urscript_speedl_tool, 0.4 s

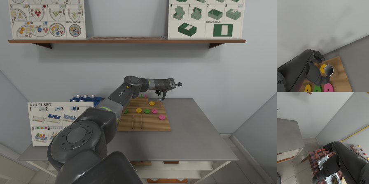R 427 77 -40, -1 100 0, 77 0 64, 96, tips 15 -12 123, 21 106 124, 4 106 125, -13 107 122, -28 104 102. L 208 526 663, 0 100 0, 25 0 -97, 56, tips 15 -11 124, 24 -82 126, 6 -82 125, -10 -40 66, -21 -39 60. Base. Head 50 35. Camera 664, 0 58 81, 100 0 0

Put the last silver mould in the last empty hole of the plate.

speedl(in_tool([-0.001, 0.001, 0.000, 0.00, 0.00, 0.00]), a=5) # right
rq_move(0) # right
set_thumb([0.000, 0.000, 0.000]) # right
set_index([0.000, 0.000, 0.000]) # right
set_middle([0.000, 0.000, 0.000]) # right
set_ring([0.000, 0.000, 0.000]) # right
set_little([0.000, 0.000, 0.000]) # right
speedl(in_tool([-0.004, 0.002, 0.021, 0.00, 0.00, 0.00]), a=5) # left
rq_move(107) # left
set_thumb([0.000, 0.000, 0.000]) # left
set_index([0.000, 0.000, 0.000]) # left
set_middle([0.000, 0.000, 0.000]) # left
set_ring([0.000, 0.000, 0.000]) # left
set_little([0.000, 0.000, 0.000]) # left
set_base([0.000, 0.000, 0.000])
set_head([0.00, 0.00])
